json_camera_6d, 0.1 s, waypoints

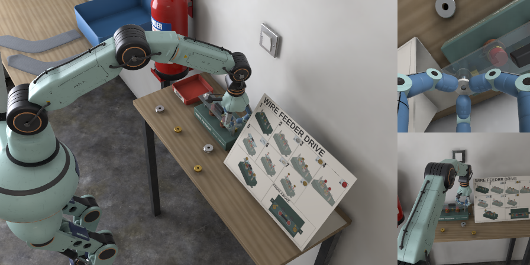R 122 -35 1739, -1 68 73, 47 -64 60, 16, tips 0 -16 132, 13 8 132, -15 8 131. Base. Camera 1361, 1 -68 -73
{"arm": {"position": [0.122, -0.035, 1.739], "rotation": [-0.883, -0.348, 0.316, 0.470, -0.643, 0.604], "gripper": 0.016, "thumb": [0.000, -0.016, 0.132], "index": [0.013, 0.008, 0.132], "middle": [-0.015, 0.008, 0.131]}, "base": [0.000, 0.000, 0.000]}

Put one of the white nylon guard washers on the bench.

{"arm": {"position": [0.098, -0.039, 1.714], "rotation": [-0.883, -0.348, 0.316, 0.470, -0.643, 0.604], "gripper": 0.002, "thumb": [0.000, -0.015, 0.132], "index": [0.011, 0.006, 0.131], "middle": [-0.013, 0.008, 0.130]}, "base": [0.000, 0.000, 0.000]}
